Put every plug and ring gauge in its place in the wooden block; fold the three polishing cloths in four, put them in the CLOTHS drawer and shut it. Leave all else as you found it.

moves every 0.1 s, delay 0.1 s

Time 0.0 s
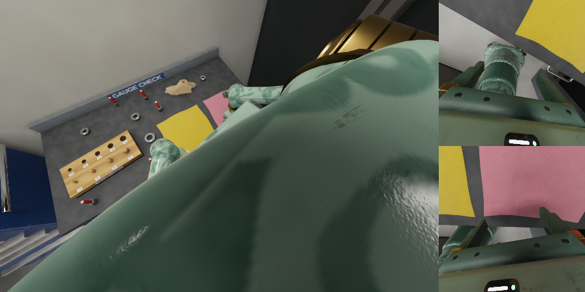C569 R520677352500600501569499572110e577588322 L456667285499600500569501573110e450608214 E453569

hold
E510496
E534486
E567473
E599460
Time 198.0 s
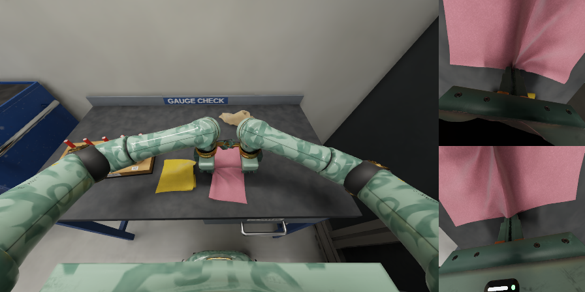C552 R527630319503600500501500600002e589582286 L491629320502600501499501400002e422577295 E500552

R500478499 L500479499
R501477500 L499477500
R501477500 L499477500
R500477499 L500477500
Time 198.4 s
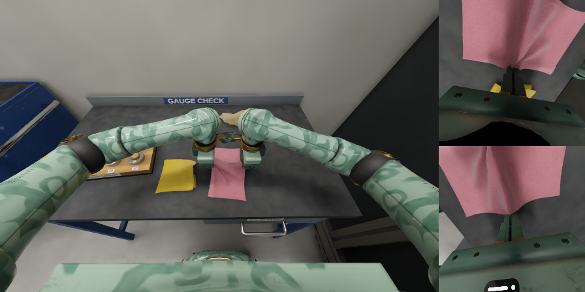C552 R527620319503600501501499600002e591576290 L491620320502600501499501400002e421570298 E500552

R500478499 L500478499
R500478499e500486507 L500478499
R500477499 L499477500
R500477499 L499477499
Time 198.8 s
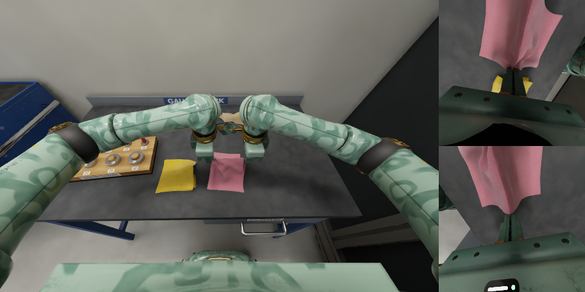C552 R527612319503600500501500600002e591570293 L491611320502600501499501400002e421565300 E500552

R499478498 L499478498e499486504
R499478497 L498478497e499486504
R499479497 L498478497e498484504
R499482498 L498482497e499486503
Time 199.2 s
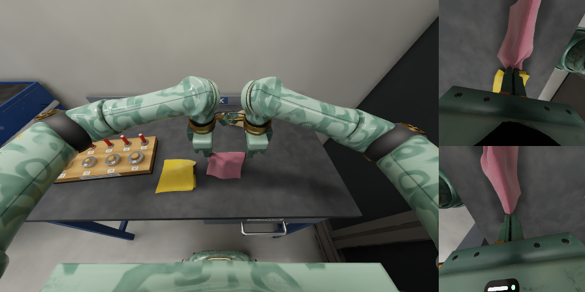C552 R526602318503600501501499600002e592562296 L490601319502600501499501400002e420558302 E500552

R499488498 L499488498
R499494498 L499495499
hold
hold
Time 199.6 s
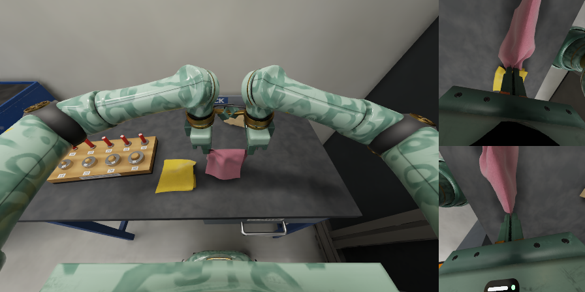C552 R526597317503600500501500600002e592557298 L490597318502600500499500400002e419554302 E500552

hold
L500499499
hold
hold
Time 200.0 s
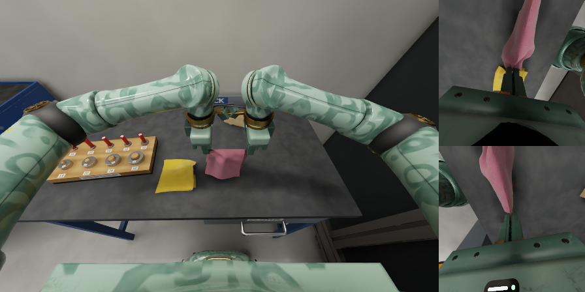C552 R526597317503600500501500600002e592557298 L490597318502600500499500400002e419554302 E500552

hold
hold
hold
hold
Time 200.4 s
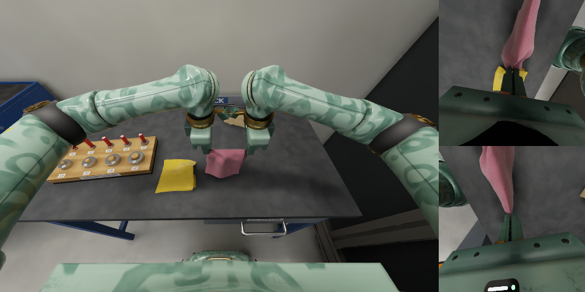C552 R526597317503600500501500600002e592557297 L490597318502600500499500400002e419554302 E500552

hold
hold
hold
hold
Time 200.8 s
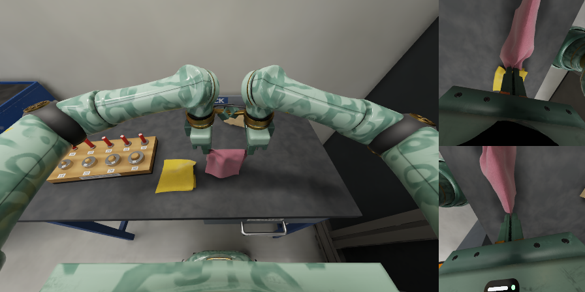C552 R526597317503600500501500600002e592557297 L490597318502600500499500400002e419554302 E500552

hold
hold
hold
hold
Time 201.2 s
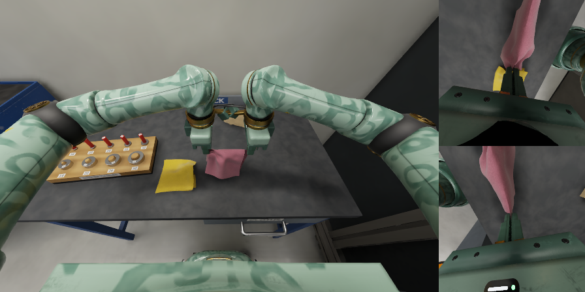C552 R526597317503600500501500600002e592557297 L490597318502600500499500400002e419554302 E500552

hold
hold
hold
hold
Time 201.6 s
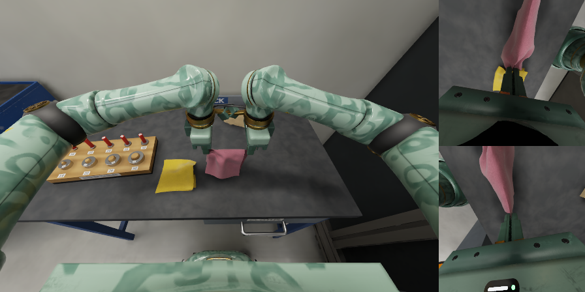C552 R526597317503600500501500600002e592557297 L490597318502600500499500400002e419554302 E500552

hold
hold
hold
hold
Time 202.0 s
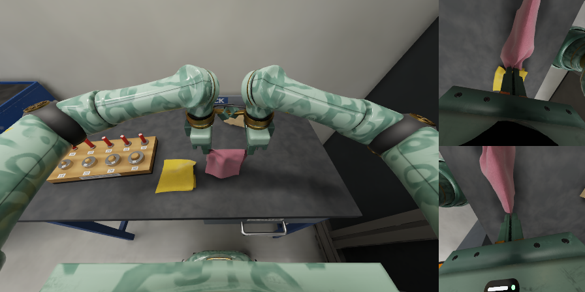C552 R526597317503600500501500600002e592557297 L490597318502600500499500400002e419554302 E500552

hold
hold
hold
hold
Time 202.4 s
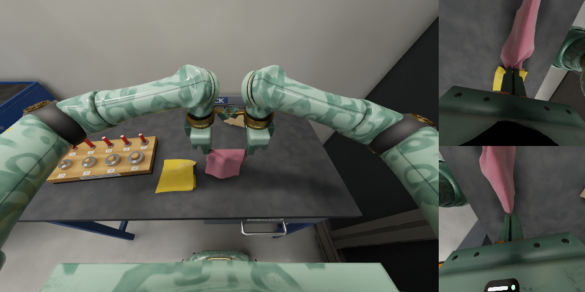C552 R526597317503600500501500600002e592557297 L490597318502600500499500400002e419554302 E500552

hold
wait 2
R499499493 L498500493
R498499485 L497500485
R498500478500499499500 L496499478
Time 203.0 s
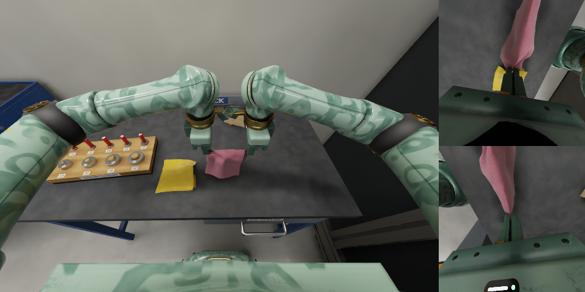C552 R525597315503600500501500600002e592557297 L489597316502600500499500400002e418553302 E500552

R497500474 L496499474
R496499473e499499500 L495499473
R496499472 L495500472
R496500470 L496500470e496499499
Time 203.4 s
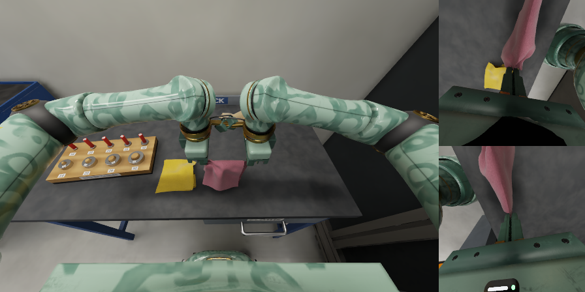C552 R524597304503600501500499600002e592556298 L488597305502600501499501400002e415552301 E500552

R497501468 L495500468e497501499
R497501469 L495501469
R496502472 L496503472
R496508483 L496508483499500501500
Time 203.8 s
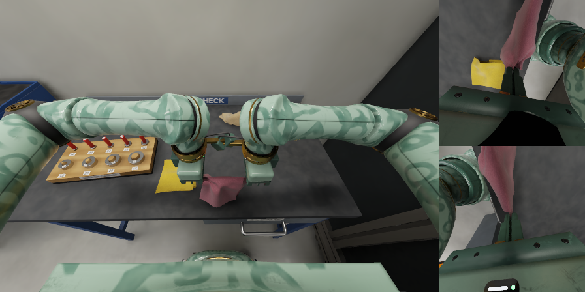C552 R522598291503600501500499600002e590555299 L486597292502600501499501400002e414552301 E500552

R497513496 L496513496
R498517508 L498517508
R499519516e502523493 L499519515
R500518520 L499518519
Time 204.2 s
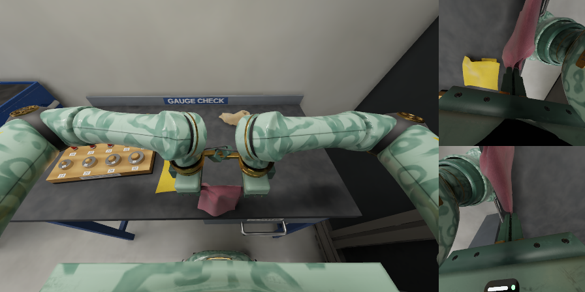C552 R521604291504600500500500600002e589562297 L485604292502600500499500400002e413558299 E500552

R500517522 L500517522
R500517522 L500517522
R500518521 L500518521e501519494
R500519521 L500519520
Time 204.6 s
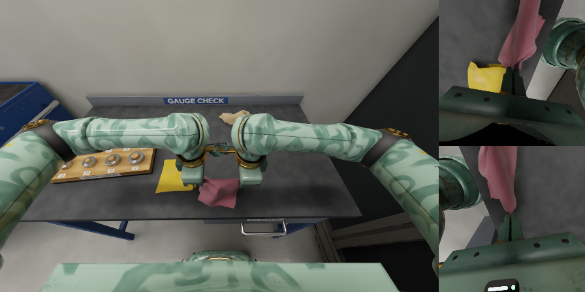C552 R521612300504600500500500600002e589569294 L485612301502600500499500400002e412565297 E500552

R500518521 L500519520
R500518521 L500518520
R500518520e496518492 L500517520
R500518521 L501517521
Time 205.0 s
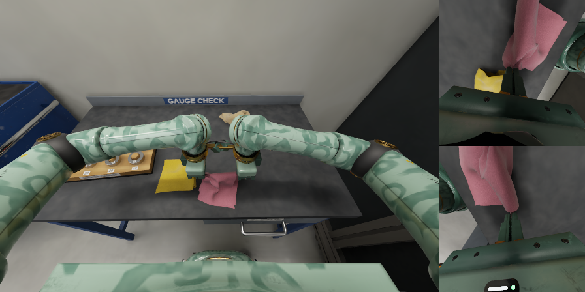C552 R521620309504600500500500600002e587576292 L485620310501600499499499400002e414571295 E500552

R500517522 L501517522
R501516523 L500516523
R500514522 L500514522
R500510518 L500510518
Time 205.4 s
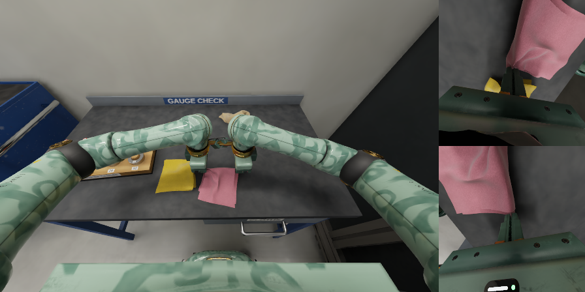C552 R521627318504600499500501600002e584580290 L485627319501600499499499400002e417575294 E500552

R501507513 L500506513
R501503507 L500503507
R500501502
hold
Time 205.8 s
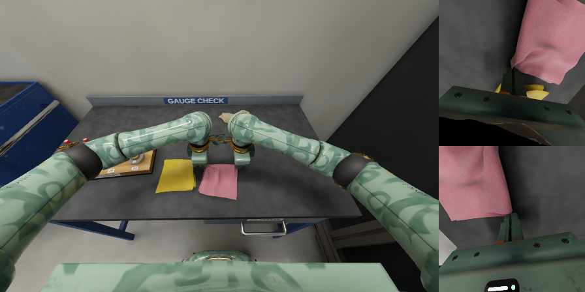C552 R521630323504600500500500600002e582581290 L485629324502600500499500400003e418575294 E500552

hold
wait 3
R500500501
hold
hold
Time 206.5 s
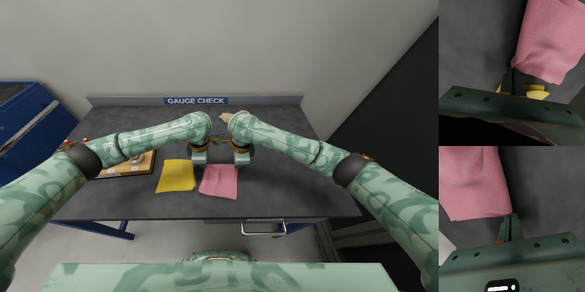C552 R521630323504600500500500600002e582581290 L485629324502600500499500400003e418576294 E500552

hold
R500499500500501501524 L500500500500500500523
R500499500500501501528 L500499500500500500527
R500498499500500500500 L501498500
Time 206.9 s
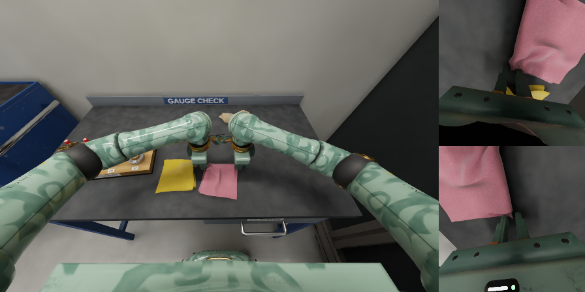C552 R521630323503600500501500600030e583581290 L485629324502600500499500400030e418575294 E500552

R500496499 L501497500
hold
hold
hold
R501487500 L499489500
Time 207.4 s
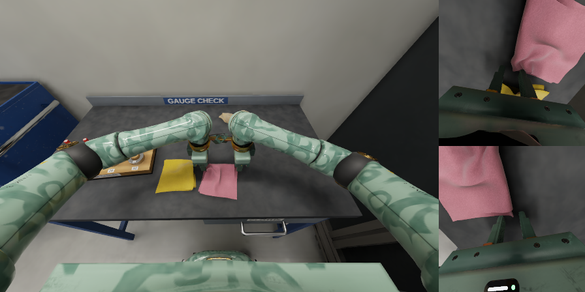C552 R521629323503600500501500600030e583581290 L485629324502600500499500400030e418575294 E500552

R502475502 L498478500
R503475504501504501500e505487506 L499476501500498499500
R504479506501508503503 L500478503501495498503
R507482509501511504500 L500482506501492497500
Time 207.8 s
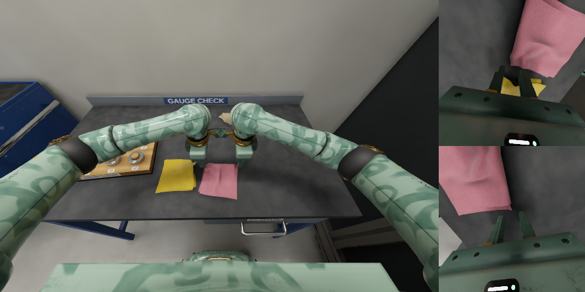C552 R522621324503600501503499600030e584576293 L484622324502600500501500400030e417571296 E500552

R510485512501513505500 L500486508501490496503
R513487515501513505500 L501489511501490495500e497499499
R515489516502513505503 L501490514501490495500e499501499
R517491518502513505500 L501491516501489496500
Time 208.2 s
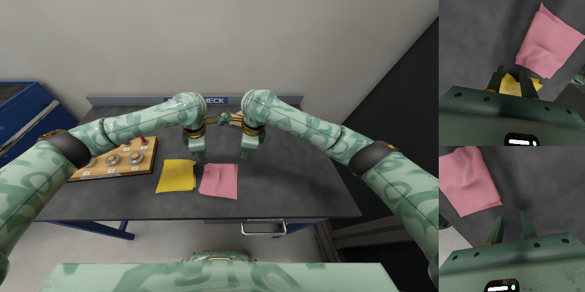C552 R527614331495600503524498597037e591572292 L485615329509600503516501401034e415568297 E500552

R518492519501513506500 L502492517501489496503
R519493521502514506500 L503493518501490495500
R519494521502514505503 L502493519502490495500
R518495521502513505500 L502494520502489496500
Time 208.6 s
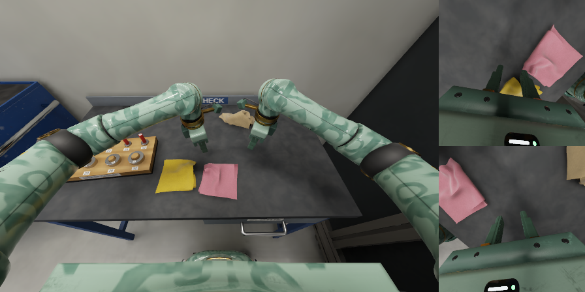C552 R535610339488599508544499590040e596571290 L485611337515599506532501405037e416567297 E500552

R518495522502513505500 L503495521501489496503
R518496523503513504500 L503495521502490495500
R516497523503513504505e502503497 L504494521503490495503
R515498524504513504500 L506495522503490495500
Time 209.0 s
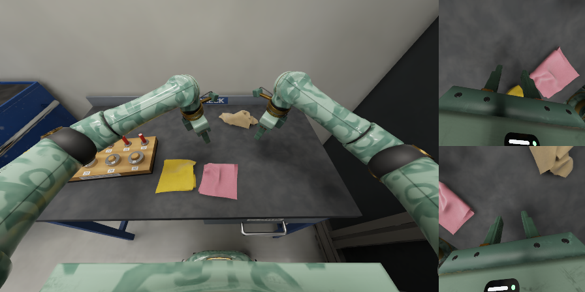C552 R543609350483598514561499579045e598571288 L487609346520597511547500412043e418567298 E500552

R515498525505513503500 L508495524504490494503
R516497527505513503500 L511495527505490494500
R515497528504513504505 L513496529505491495500
R515497530504514504500 L515496531505491495500
